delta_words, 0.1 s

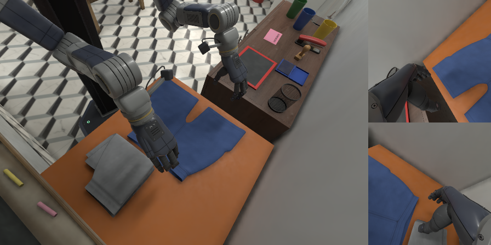R -6 463 157, -1 100 0, 70 1 -72, 78, tips 15 1 125, 21 91 128, 4 96 126, -12 93 122, -28 94 107. L 214 482 404, -1 100 0, -70 -1 72, 78, tips 15 -1 125, 21 -92 126, 4 -96 126, -12 -93 122, -28 -93 108. Camera 625, 11 88 46, 99 -12 0

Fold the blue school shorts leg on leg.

R right 19 down 29 near 8 ccw 2 tipright 1 close 8t500503499i500497498m500492500r500495500l500494502 L right 22 down 24 near 30 ccw 2 tipright 1 close 8t500497500i500504500m500508500r500505500l500505502
